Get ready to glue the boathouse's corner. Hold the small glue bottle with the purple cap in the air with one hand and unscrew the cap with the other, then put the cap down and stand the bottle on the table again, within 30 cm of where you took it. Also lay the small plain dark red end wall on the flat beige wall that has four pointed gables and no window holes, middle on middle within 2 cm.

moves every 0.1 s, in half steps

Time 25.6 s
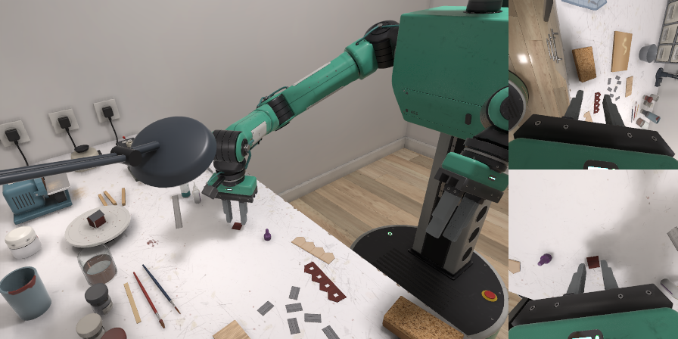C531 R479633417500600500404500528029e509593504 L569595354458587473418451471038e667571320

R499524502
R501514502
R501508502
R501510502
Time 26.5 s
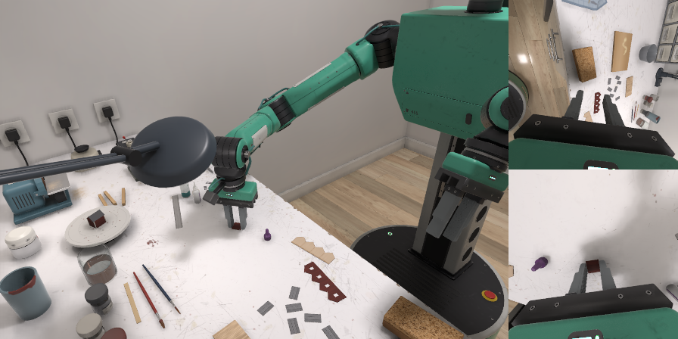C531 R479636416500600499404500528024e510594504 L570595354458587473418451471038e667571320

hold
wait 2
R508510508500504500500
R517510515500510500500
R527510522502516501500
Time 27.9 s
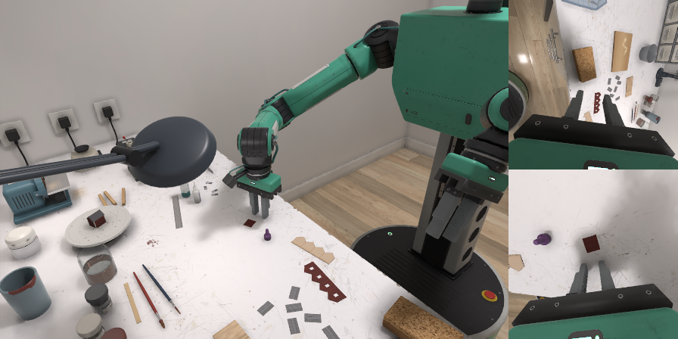C531 R495636428499600498420500560022e511599519 L569595354458587473418451471038e667571320

hold
hold
R501498502500500500500
hold
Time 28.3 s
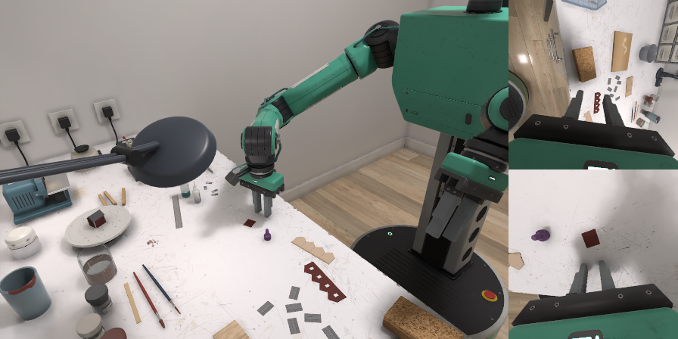C531 R496636429499600498422500562023e511598520 L569595354458587473418451471038e667571320

hold
hold
hold
R500486500502500499490
R497474495502498499500e487474488
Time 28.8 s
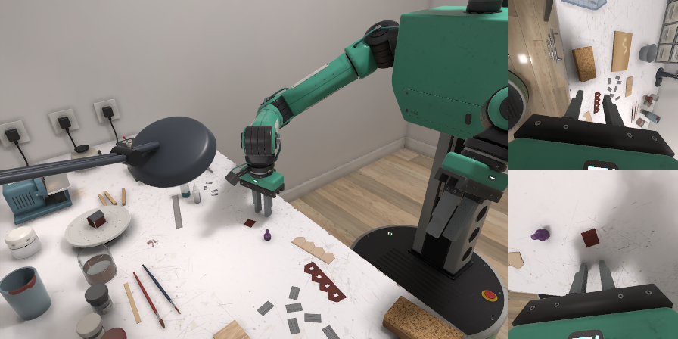C531 R496635429499600499422500562021e511598519 L569595354458587473418451471038e667571320

R481478477501492498500e480460474
R465488460500488500500
R459494450500486500500
R461498451500484500500
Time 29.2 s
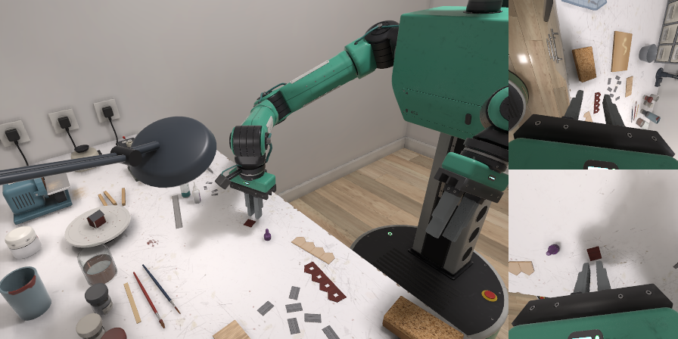C531 R490632421500600500417500556013e508591511 L569595354458587473418451471038e667571320

R466502458500486500500
R473508468499490502500
R486514484
R497518495
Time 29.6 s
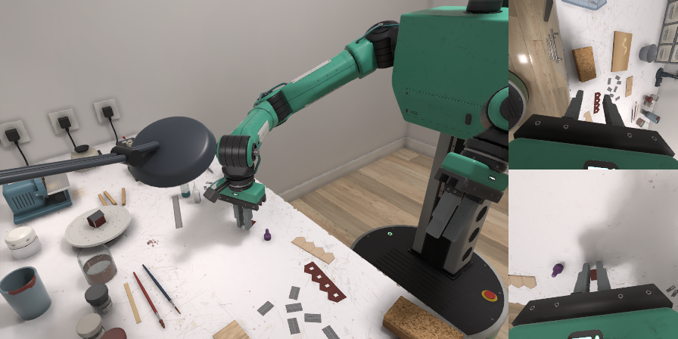C531 R484634413500600500413500549013e508589503 L569595354458587473418451471038e667571320

R499514502
R501510502
R504504507
R507504514
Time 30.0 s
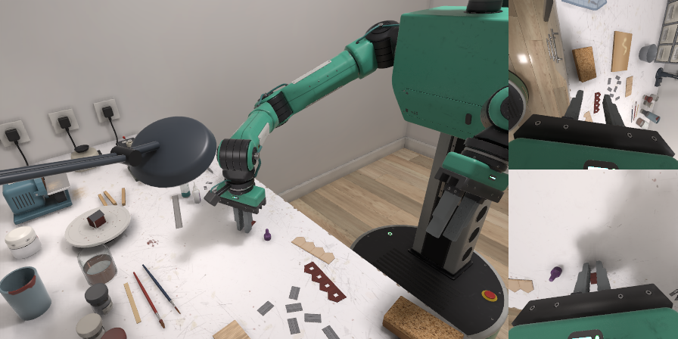C531 R484636413499600500413500549013e508589503 L570595354458587473418451471038e667571320

R510504523501502498500
R515504531501508498500
R519504538502518501500
R520504540502524501500
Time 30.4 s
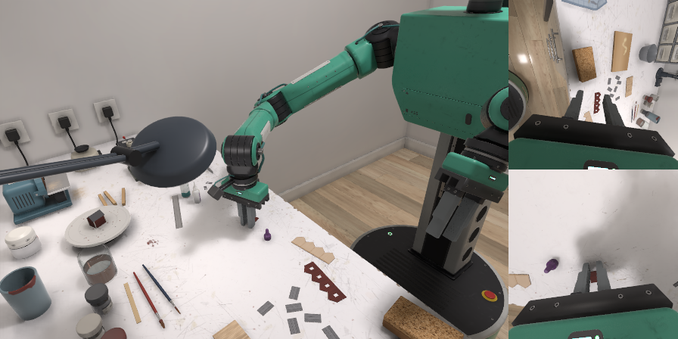C531 R487636418500600499417500555013e508591509 L570595354458587473418451471038e667571320

R524504541502528501500
R526504542502530499500
R530504543501532498500
R533504542500530500500
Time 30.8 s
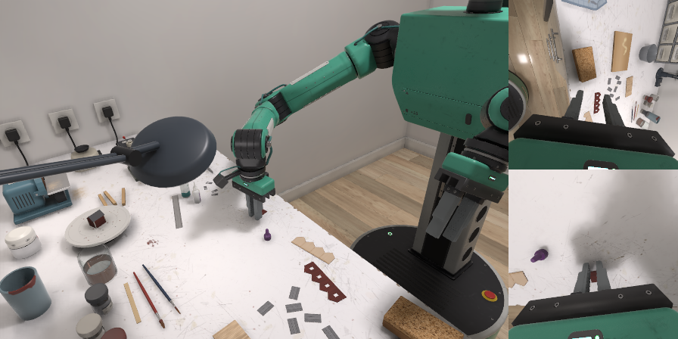C531 R492636427500600499431500572013e509594518 L569595354458587473418451471038e667571320

R536504538502526501500
R538504535502522499500
R538504530
R535504526
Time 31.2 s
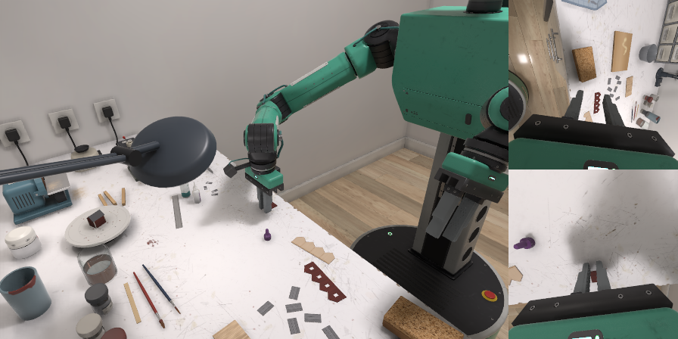C531 R499636434500600499443500582013e510597525 L569595354458587473418451471038e667571320

R529504522
R525504517e500498515
R521504514e497492512
R515504512e496490509
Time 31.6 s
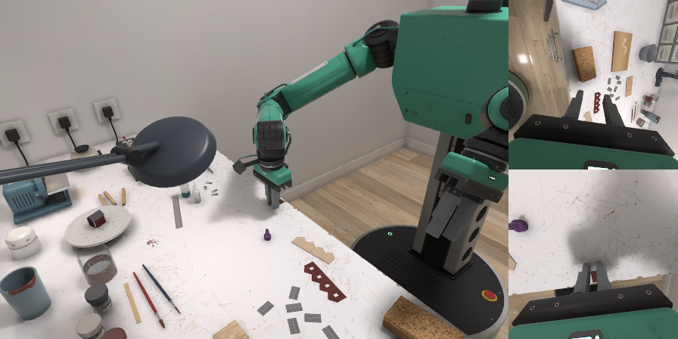C531 R504636437500600499443500582013e510597529 L570595354458587473418451471038e667571320

Re496492501
hold
hold
R503504503
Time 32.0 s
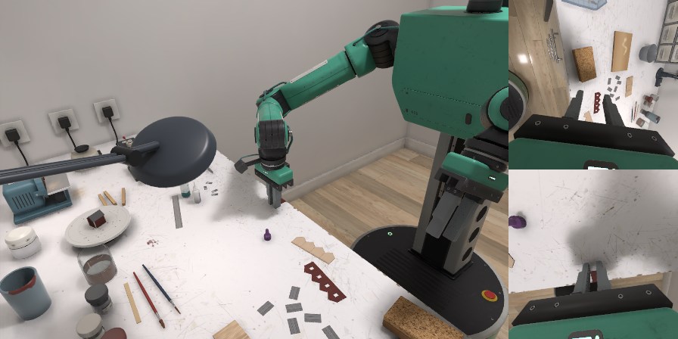C531 R505636438500600500443500582013e509595530 L570595354458587473418451471038e667571320

hold
hold
R505504505
R509504506
R511504507
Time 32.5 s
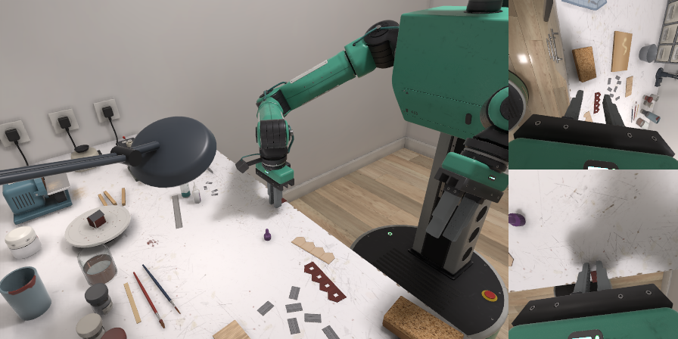C531 R505636438500600499443500582013e510595530 L569595354458587473418451471038e667571320

R509504506
R507504506
R503502505
R498494499
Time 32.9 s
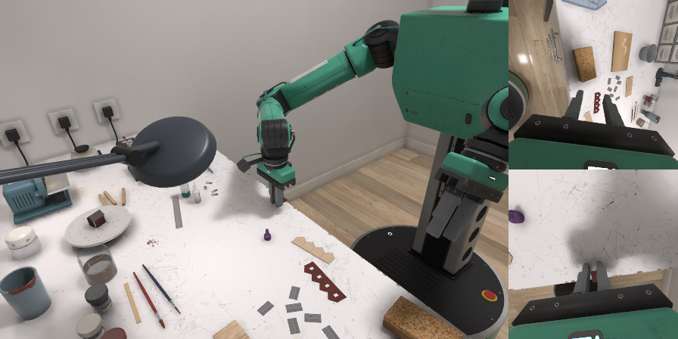C531 R506636439500600500443500582013e510596531 L569595354458587473418451471038e667571320

R494484498502502501517
R510480511
R530486527
R540494535
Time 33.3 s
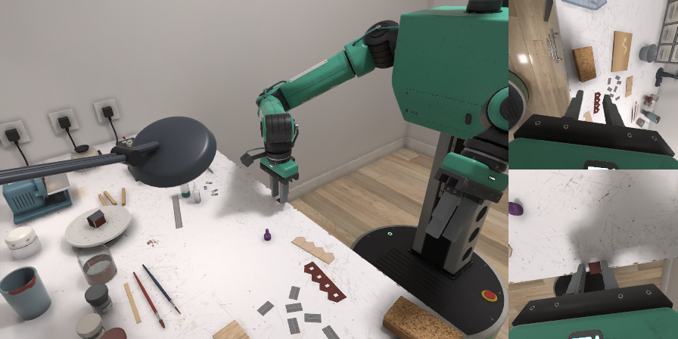C531 R510633442500600500444500583030e509595533 L569595354458587473418451471038e667571320

R539502533
R524502519
R509500506
hold
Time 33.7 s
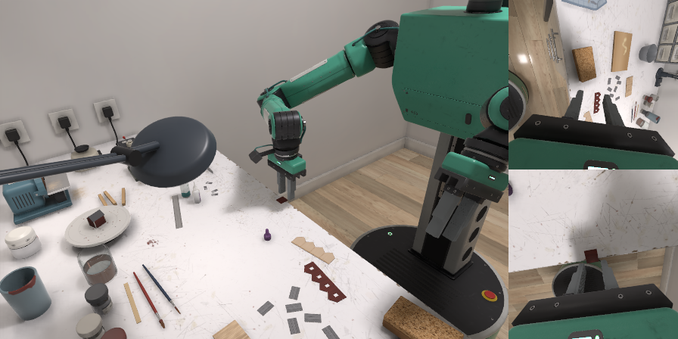C531 R514633445500600500443500582030e510596537 L569595354458587473418451471038e667571320

hold
R502504501
R502508501
R502510501
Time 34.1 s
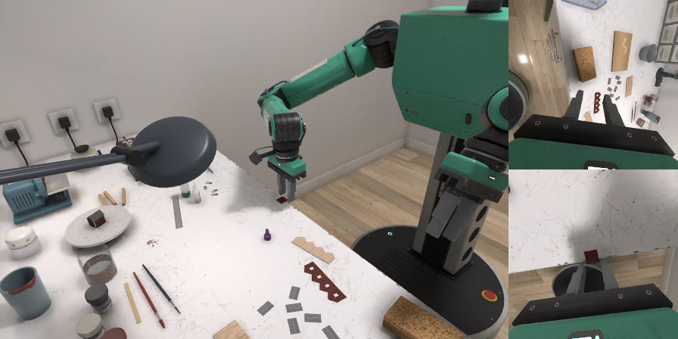C531 R514634445500600500443500583030e511596537 L569595354458587473418451471038e667571320

R501508502
R501506502
hold
R500502500
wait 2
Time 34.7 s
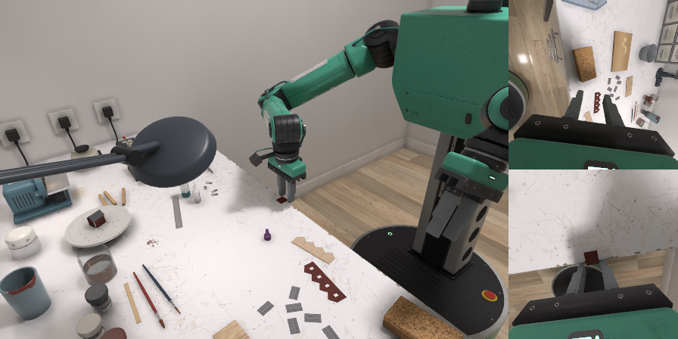C531 R514636445500600500443500582030e511596537 L570595354458587473418451471038e667571320

R501500502
R503496503
hold
hold
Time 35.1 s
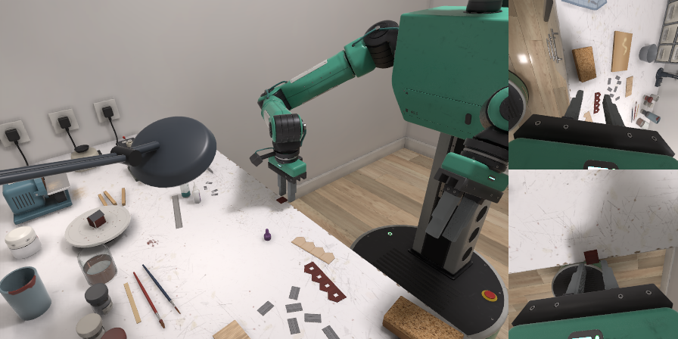C531 R514635446500600500443500582030e511596537 L569595354458587473418451471038e667571320

R499502502
R500504500
R502502501
R502502501
hold
hold
R502504501
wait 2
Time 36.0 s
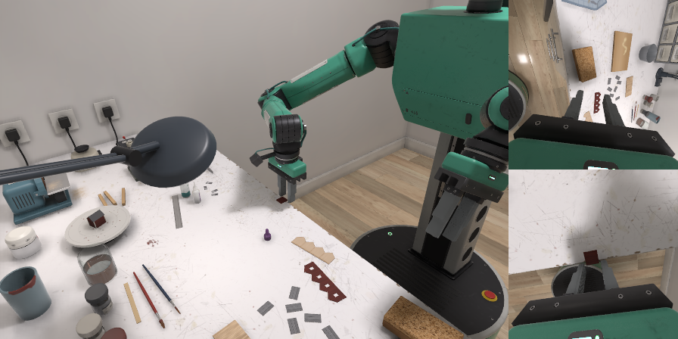C531 R514636446499600501444499583030e511596537 L570595354458587473418451471038e667571320

R502504501498500499493
hold
hold
R502506501501500498497
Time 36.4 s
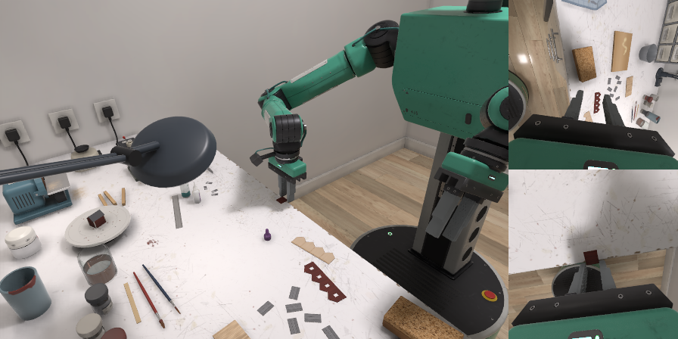C531 R514636445499600500444500583024e511597537 L569595354458587473418451471038e667571320

hold
hold
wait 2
R500498500
R499492498
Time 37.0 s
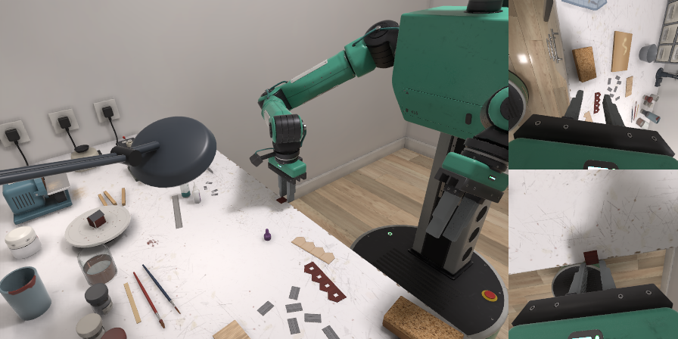C531 R514636445500600500444499583024e511596537 L570595354458587473418451471038e667571320

R492484490498498499500
R489480479
R489482464500496500500e483478462
R493488471e485478469
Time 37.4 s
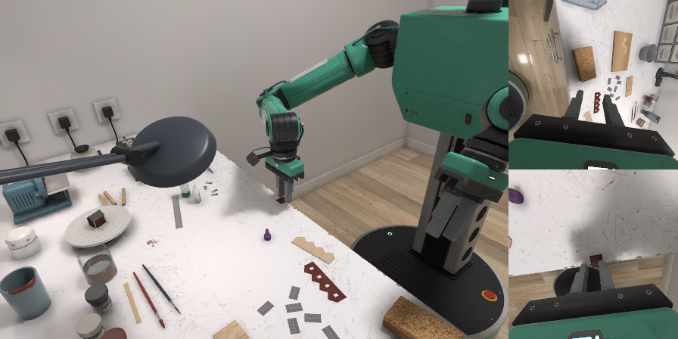C531 R512633440500600500442500582021e509594532 L569595354458587472418451471038e667571320

Re495490488
hold
R501498502500500500492
R494498500
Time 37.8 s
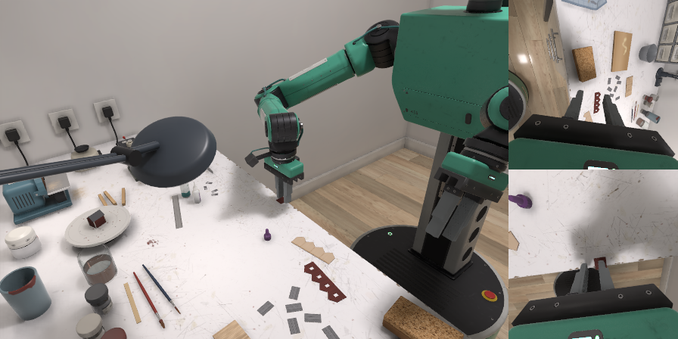C531 R511632439500600500442500581021e508593531 L569595354458587473418451471038e667571320

R485500500500502500500
R475502502
R466506504498504501500
R474510504
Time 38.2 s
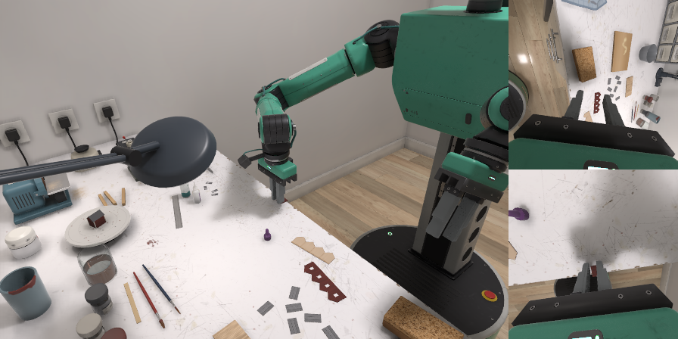C531 R506633439500600500443500582013e508592531 L569595354458587473418451471038e667571320

R491516502
R500516500
R502510501
R505504503
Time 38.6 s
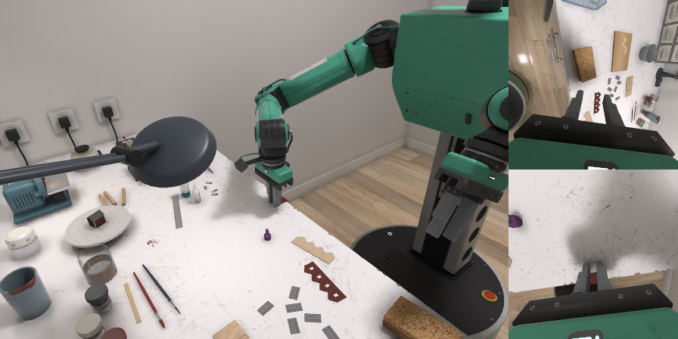C531 R505636439500600500444500583013e508593532 L570595354458587473418451471038e667571320

R509504506
R512504509
R512504509
R510504509
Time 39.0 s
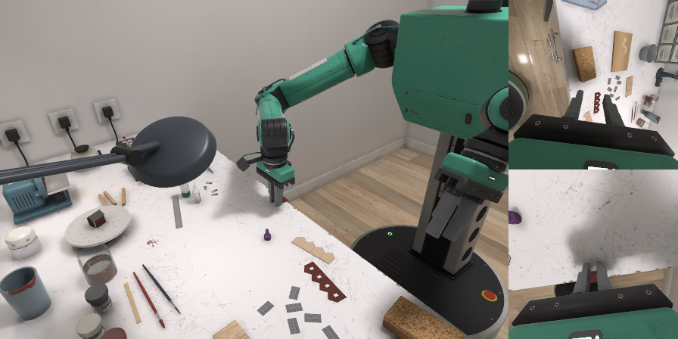C531 R506636440500600499444501583013e509593533 L569595354458587473418451471038e667571320

R503502505
R498494501
R494484498502500501516
R509480506
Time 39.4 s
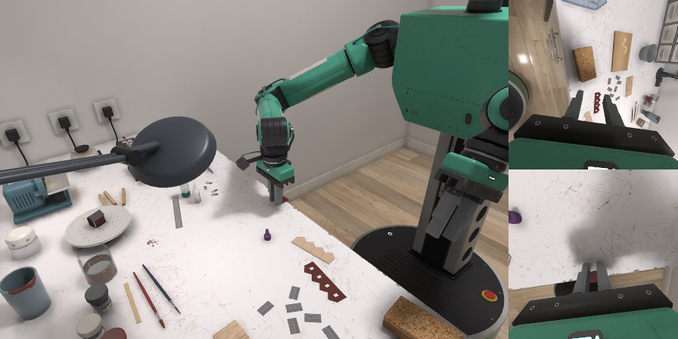C531 R505634440500600500444500583024e508592532 L569595354458587473418451471038e667571320

R532486521
R544494530
R544500530
R530502520
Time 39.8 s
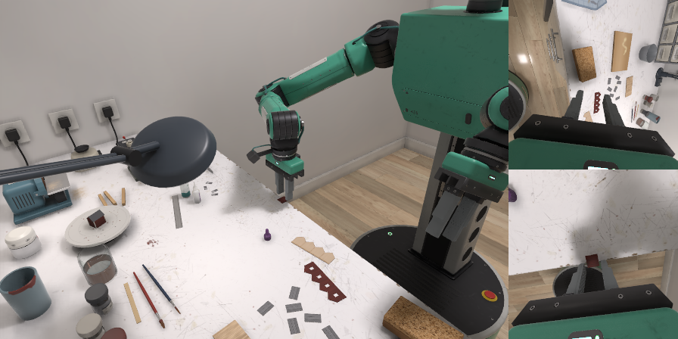C531 R513633445499600500444500583029e509593537 L570595354458587473418451471038e667571320

hold
hold
hold
hold
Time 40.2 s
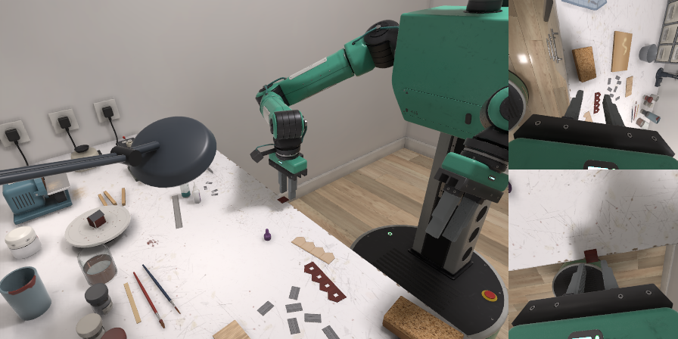C531 R515633446500600500444500583029e509593538 L569595354458587473418451471038e667571320

hold
R502504501
R502510501
R501510502
R501508502
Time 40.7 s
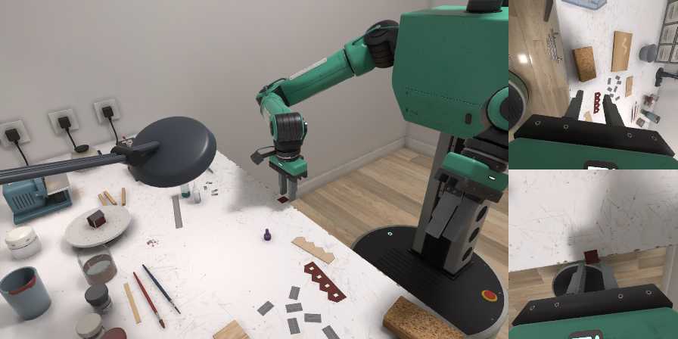C531 R515635446500600500444500583029e510594538 L569595354458587473418451471038e667571320

R500506500
R500504500
hold
R501500502
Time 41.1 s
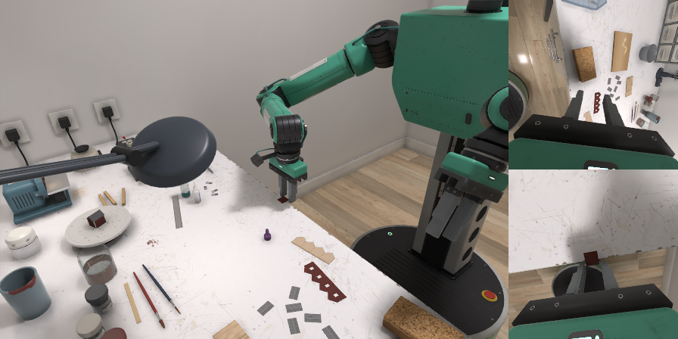C531 R515636446500600500444500583029e510594538 L569595354458587473418451471038e667571320

hold
hold
R500498500500500500493
hold
hold
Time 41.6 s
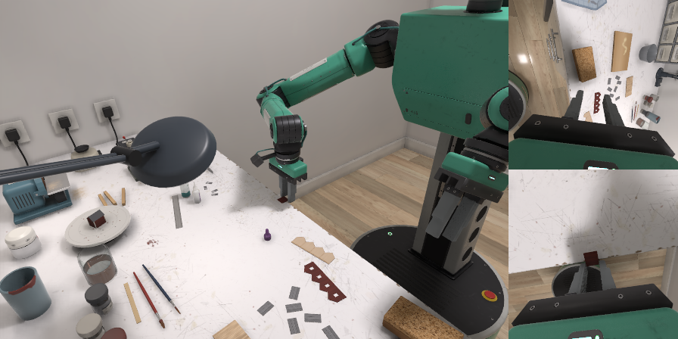C531 R515636446500600500444500583024e510594538 L569595354458587473418451471038e667571320

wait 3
R501492502
R500486500
R496482493
R490482481500498500500
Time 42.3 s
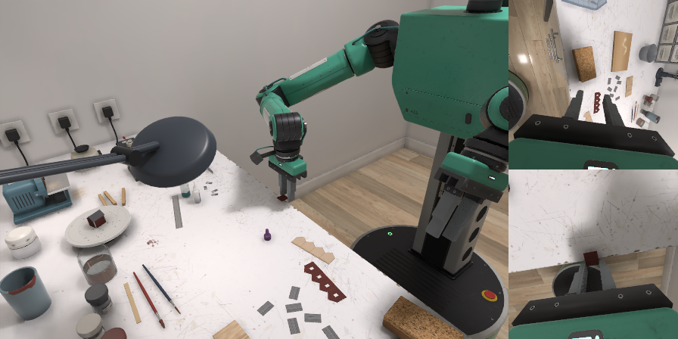C531 R514634445500600500444500583024e509593537 L569595354458587473418451471038e667571320

R485482461500496500500
R484482442500494500500
R499488434500492500500
R516494432500492500500
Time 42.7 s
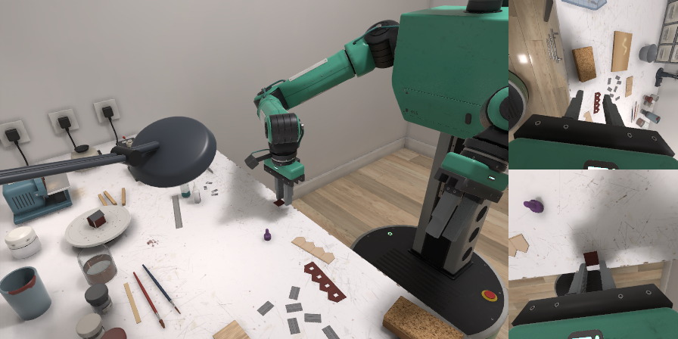C531 R512631433500600500440500580024e508592525 L569595354458587473418451471038e667571320

R525496434499492502500e493486432
R529498435498492501500e492478434
R529498435498492499500e501488434
R531498436500492500500
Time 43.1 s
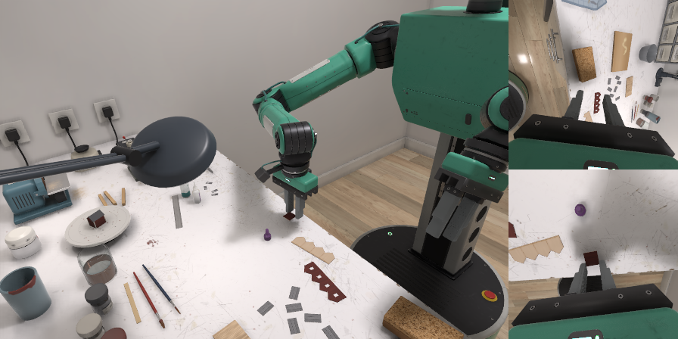C531 R518631419500600500435500576024e507590510 L569595354458587472418451471038e667571320

R529498435500492500500
R531500436498492499500
R531500436498494499500
R528502439499494502500
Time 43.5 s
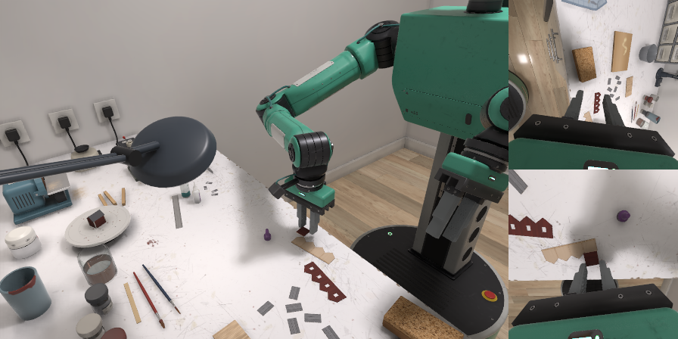C531 R524631404501600500431500572024e510589495 L569595354458587473418451471038e667571320

R523502452499494502500
R516504469498494499500
R510502486
hold
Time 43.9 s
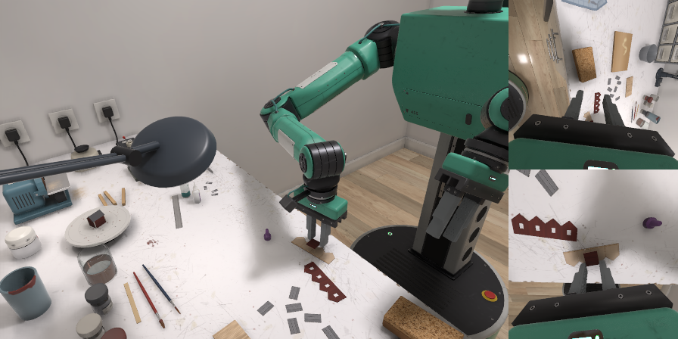C531 R528632396500600500428500570024e513589487 L570595354458587473418451471038e667571320

hold
R499498502
hold
R499504504
R501510504
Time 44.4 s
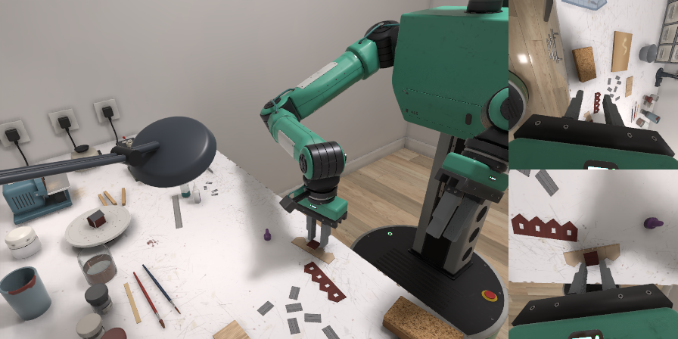C531 R528633396500600500428500570024e513589487 L570595354458587473418451471038e667571320

R501512504
R499512504
R499510502
R499506502
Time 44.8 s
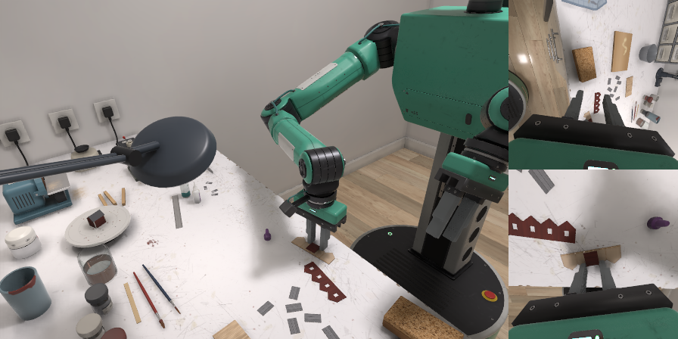C531 R528635396500600500428500570024e513590488 L570595354458587473418451471038e667571320

R501504502
hold
L499498502
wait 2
R501500502
R501498502502500501507
hold
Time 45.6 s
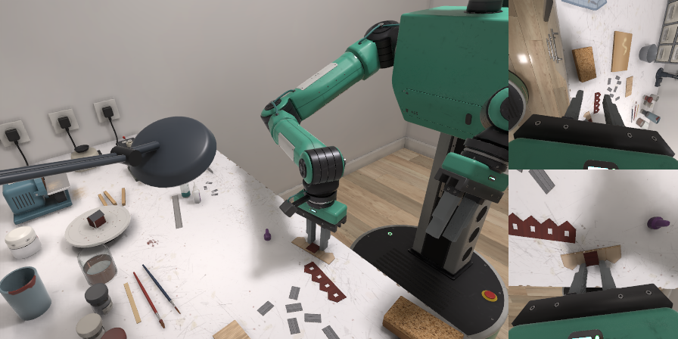C531 R528635396500600500428500570024e513590488 L569595354458587473418451471038e667571320

hold
hold
R499494502
R499480502
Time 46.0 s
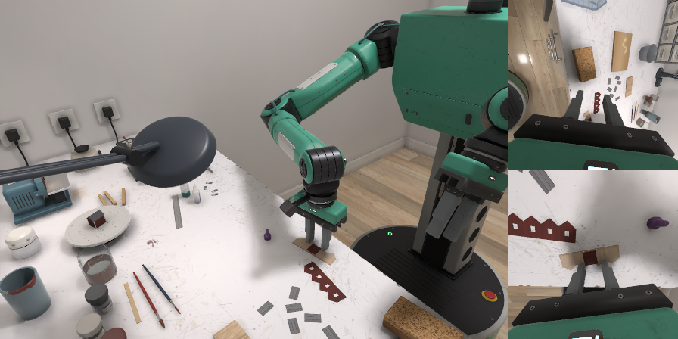C531 R528635396500600500428500570031e513590487 L569595354458587473418451471038e667571320

R501460502
R503436505498500501500
R502418509493500502500e475448508
R503424521482500504500e470456536
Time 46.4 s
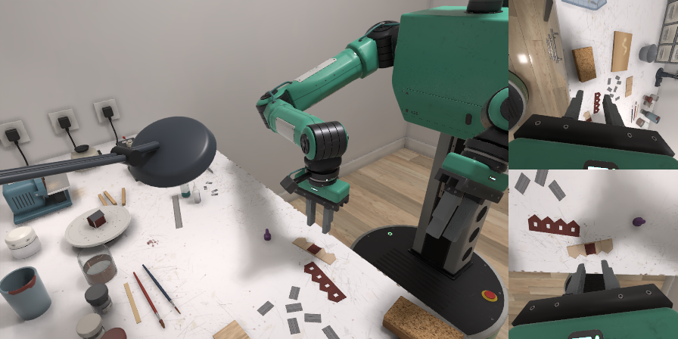C531 R528620397498600496428502570031e510583488 L569595354458587473418451471038e667571320

R506440531474500504500e474482559
R507456537470500505500
R507464537469500506500
R507466535469500506500
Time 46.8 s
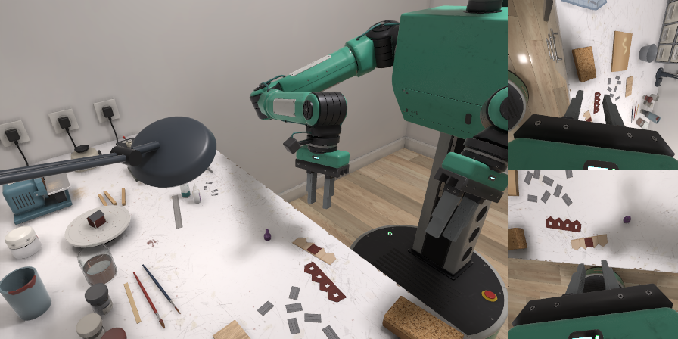C531 R530612404495597476428513568031e505582503 L569595354458587473418451471038e667571320

R507468535472500505500
R507474529476500504500
R507482520483500502500
R503490511491500502500
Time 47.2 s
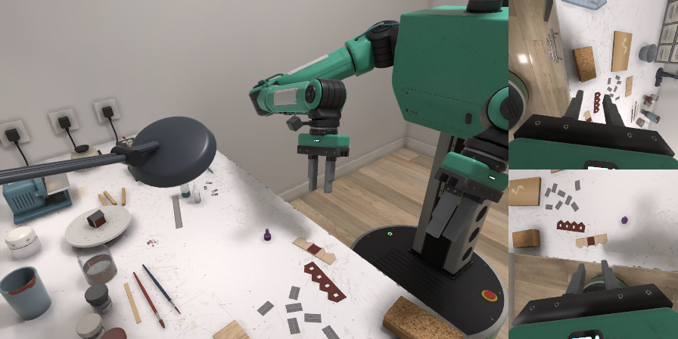C531 R531606410492591459428523565031e504583515 L569595354458587473418451471038e667571320

hold
hold
hold
R501498502
